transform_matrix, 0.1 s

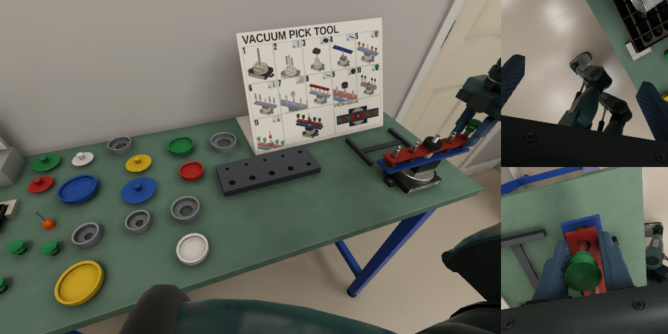R 378 -629 105, -1 1 -100, -100 0 1, 28. L 252 479 217, 1 1 -100, 70 -71 0, 110. Base. Head -18 45. Camera 107 -25 452, 67 -22 -71, -31 -95 0
right matrix: 0.005 -1.000 -0.007 0.378 -1.000 -0.005 0.008 -0.629 -0.008 0.006 -1.000 0.105; gripper: 0.028
left matrix: 0.712 0.702 0.008 0.252 0.702 -0.712 0.006 0.479 0.010 0.002 -1.000 0.217; gripper: 0.110
base: 0.000 0.000 0.000
head: -0.315 0.787

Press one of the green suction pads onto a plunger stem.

right matrix: 0.004 -1.000 -0.007 0.378 -1.000 -0.004 0.008 -0.629 -0.008 0.007 -1.000 0.105; gripper: 0.038
head: -0.313 0.787
